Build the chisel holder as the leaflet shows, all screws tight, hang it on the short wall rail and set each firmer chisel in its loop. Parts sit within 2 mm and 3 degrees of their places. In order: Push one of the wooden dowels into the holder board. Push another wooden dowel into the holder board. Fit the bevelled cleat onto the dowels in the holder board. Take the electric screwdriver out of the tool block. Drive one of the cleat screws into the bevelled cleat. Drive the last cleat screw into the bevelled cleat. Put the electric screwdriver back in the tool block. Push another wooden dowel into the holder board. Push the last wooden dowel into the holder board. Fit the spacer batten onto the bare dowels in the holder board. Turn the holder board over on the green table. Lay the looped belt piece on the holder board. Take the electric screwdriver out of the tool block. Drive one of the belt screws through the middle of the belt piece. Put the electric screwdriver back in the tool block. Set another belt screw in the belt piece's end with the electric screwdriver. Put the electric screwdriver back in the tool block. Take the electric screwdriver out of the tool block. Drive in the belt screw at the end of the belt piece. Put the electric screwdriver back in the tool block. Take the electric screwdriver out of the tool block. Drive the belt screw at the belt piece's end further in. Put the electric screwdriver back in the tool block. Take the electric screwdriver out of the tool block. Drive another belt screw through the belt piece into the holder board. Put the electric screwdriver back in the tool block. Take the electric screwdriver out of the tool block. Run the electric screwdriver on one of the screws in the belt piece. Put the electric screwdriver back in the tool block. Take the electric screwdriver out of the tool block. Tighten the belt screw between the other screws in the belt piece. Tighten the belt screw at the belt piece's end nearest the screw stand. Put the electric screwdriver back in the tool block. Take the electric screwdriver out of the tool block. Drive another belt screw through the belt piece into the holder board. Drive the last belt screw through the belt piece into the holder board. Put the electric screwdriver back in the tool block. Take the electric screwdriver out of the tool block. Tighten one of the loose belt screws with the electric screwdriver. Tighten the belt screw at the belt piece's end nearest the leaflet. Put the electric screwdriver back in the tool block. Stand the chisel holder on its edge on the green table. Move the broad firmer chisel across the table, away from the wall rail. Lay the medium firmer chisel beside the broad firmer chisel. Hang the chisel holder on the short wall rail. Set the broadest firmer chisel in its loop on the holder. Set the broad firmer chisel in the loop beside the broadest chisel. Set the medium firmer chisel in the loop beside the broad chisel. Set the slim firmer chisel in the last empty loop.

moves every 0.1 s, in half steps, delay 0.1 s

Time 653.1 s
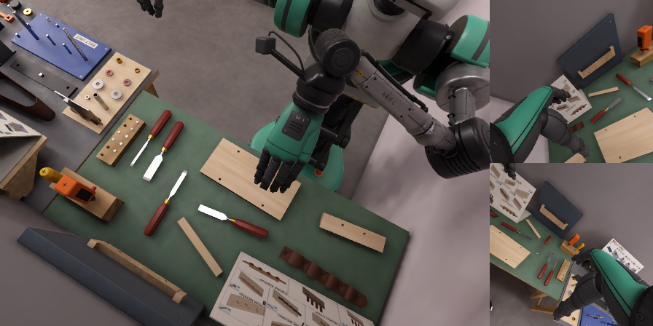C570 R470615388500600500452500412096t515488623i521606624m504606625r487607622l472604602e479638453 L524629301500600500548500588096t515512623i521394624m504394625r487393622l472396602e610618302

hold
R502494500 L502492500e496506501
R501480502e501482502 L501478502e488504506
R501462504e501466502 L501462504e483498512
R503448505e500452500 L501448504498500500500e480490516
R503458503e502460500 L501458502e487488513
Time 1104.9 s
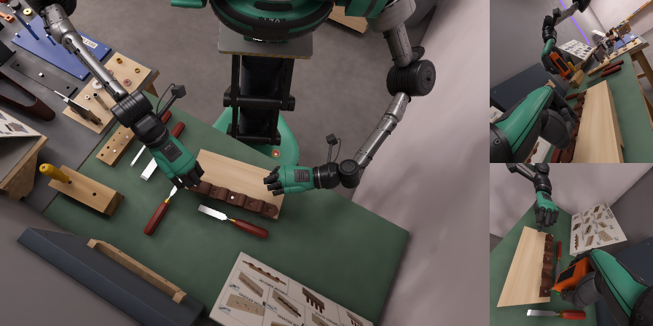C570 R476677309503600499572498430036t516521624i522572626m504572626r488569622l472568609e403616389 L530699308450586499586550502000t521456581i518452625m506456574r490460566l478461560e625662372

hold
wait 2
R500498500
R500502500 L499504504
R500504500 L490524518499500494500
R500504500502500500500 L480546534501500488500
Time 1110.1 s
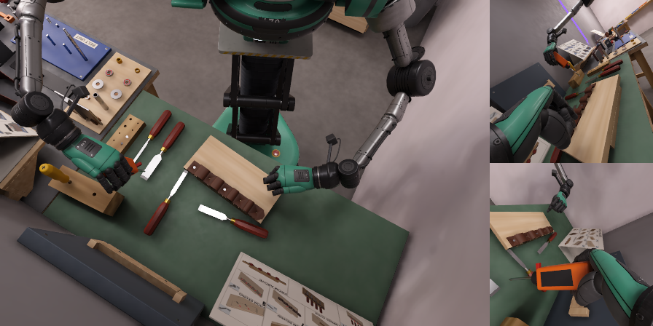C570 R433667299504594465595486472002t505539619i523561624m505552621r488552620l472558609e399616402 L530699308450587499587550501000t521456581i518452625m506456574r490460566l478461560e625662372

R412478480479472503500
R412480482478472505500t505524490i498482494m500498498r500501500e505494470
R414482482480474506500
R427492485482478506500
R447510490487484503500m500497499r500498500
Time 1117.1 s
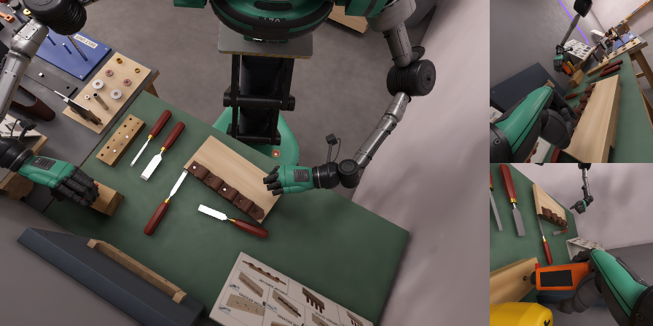C570 R405682292515583447599485504078t515500624i521593625m504593625r488593622l472594608e404625386 L530699308450587499587550501000t521456581i518452625m506456574r490460566l478461560e625662372

hold
hold
R500500500
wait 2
R500500500
hold
R500492500t500502500i500498500m500499500r500499500l500499500
R502454500t500505500i500497500m500498500
R502414500500504500500t500502500i500498500m500499500
R501400502501512496500
R501414504504522493500l499504499
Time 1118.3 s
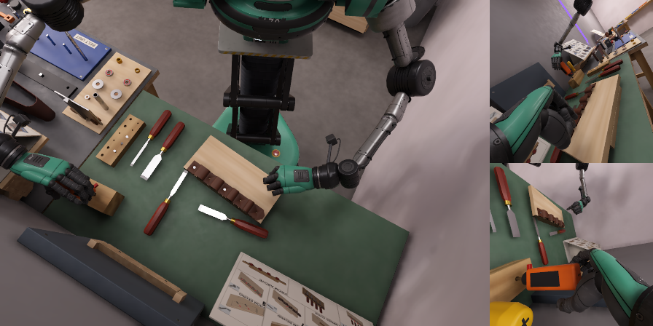C570 R405674291515583447599485503073t515503624i521591625m504591625r488593622l473590609e403622388 L530699308450587500587550501000t521456581i518452625m506456574r490460566l478461560e625662372

R501446504508530492500
R501476502508536492500 L500500500
R501494502508538492500
R501500502507538489500
R501500502507536489500
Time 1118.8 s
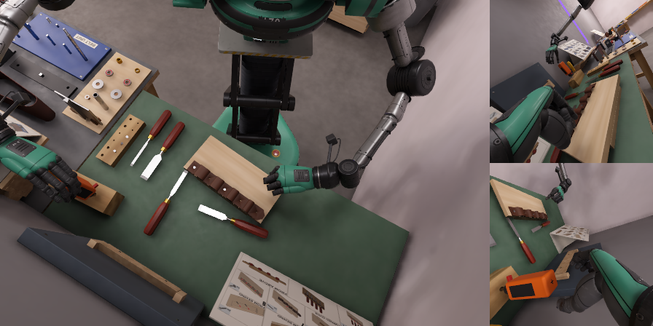C570 R405662292506586449595479476074t515502624i521591625m504592625r488592622l472592608e400618399 L530699308450587500587550501000t521456581i518452625m506456574r490460566l478461560e625662372

R501500502506536491500
R501500502508536492500
R501500502508538492500
R501500502508538492500
R501500502506536491500
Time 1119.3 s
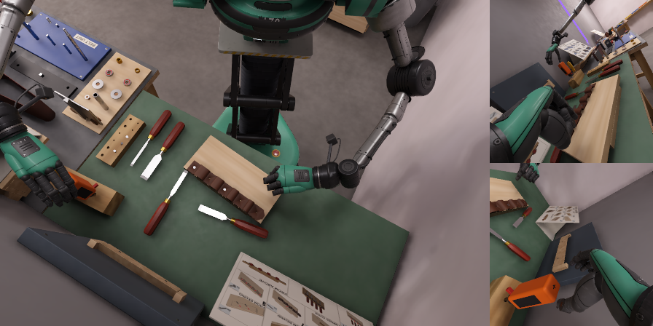C570 R405662293497589455579475444074t515502624i521591625m504592625r488592622l472593608e399616407 L530699308450587500587550501000t521456581i518452625m506456574r490460566l478461560e625662372

R500498502507536489500
R500498502507538489500
R501500502508538492500
R502500500508536492500
R502500500508536492500
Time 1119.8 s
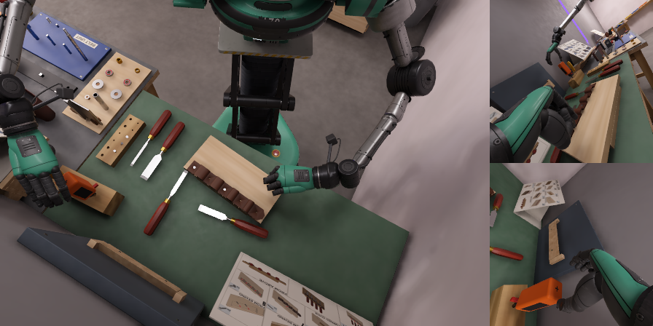C570 R405662294491592463553473420074t515502624i521591625m504592625r488592622l472593608e398615413 L530699308450587499587550501000t521456581i518452625m506456574r490460566l478461560e625662372

R500500502509538490500
R500500502509538490500
R500500502508538492500
R502500500508538492500
R502500500508538492500
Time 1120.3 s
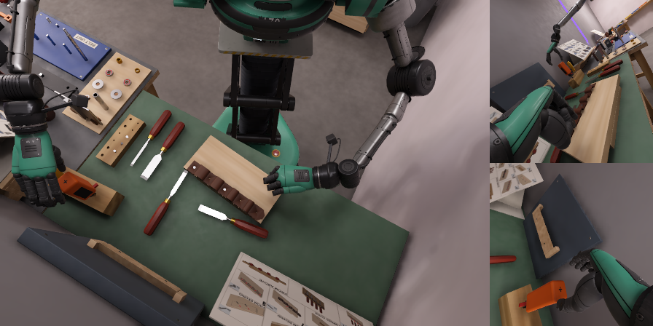C570 R405663294488596474522477405074t515502624i521591625m504592625r488592622l472593608e398614413 L530699308450587499587550501000t521456581i518452625m506456574r490460566l478461560e625662372

R500500500508538492500
R500500502508538492500
R500500502506538491500
R500500502506538491500
R501502502509538490500
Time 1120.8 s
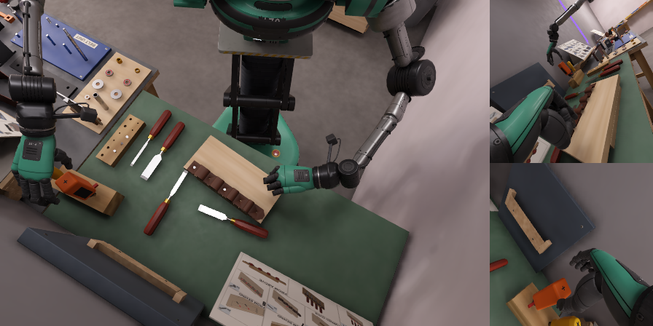C570 R405663295489598485487483402074t515502624i521591625m504592625r488592622l472593608e398615410 L530699308450587499587550501000t521456581i518452625m506456574r490460566l478461560e625662372

R502502500509536490500
R500500500508536492500
R500500500508536492500
R498500501508538492500
R498502501508538492500e503500468
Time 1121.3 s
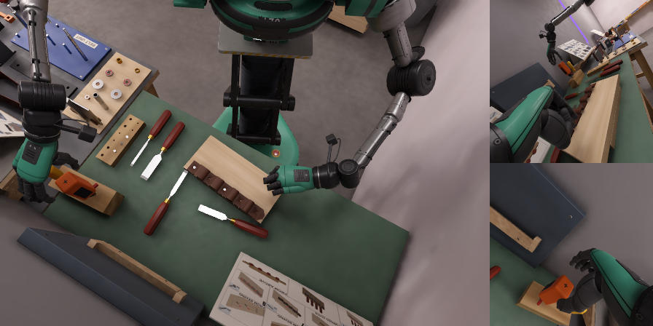C570 R405663296494600494454492412074t515502624i521591625m504592625r488592622l472593608e399617404 L530699308450587499587550501000t521456581i518452625m506456574r490460566l478461560e625662372

R500508502508534492500
R500512502508528494500
R500514502505516497500
hold
hold
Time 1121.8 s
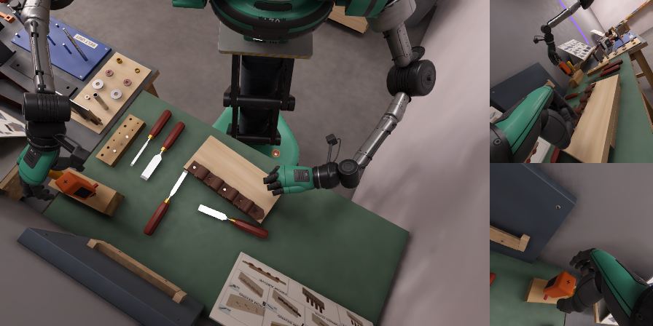C570 R405666296500600501432501427074t515502624i521591625m504592625r488592622l472593608e400617397 L530699308450587499587550501000t521456581i518452625m506456574r490460566l478461560e625662372

hold
hold
R500524498
R499550496
R499562498
R498560500
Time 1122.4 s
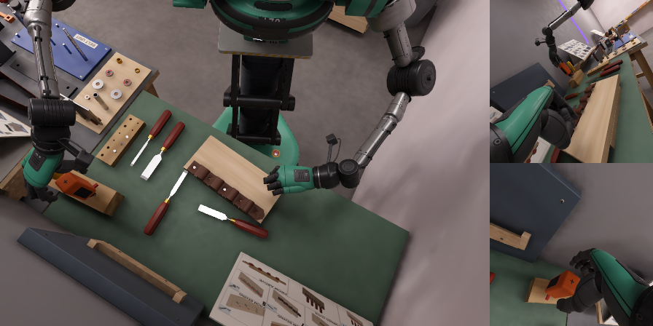C570 R405671296500600501432501427074t515502624i521591625m504592625r488592622l472593608e400618397 L530699308450587499587550501000t521456581i518452625m506456574r490460566l478461560e625662372

R500558500
R500554500500500500500
R500544500
R500532500
R500516500500500500500
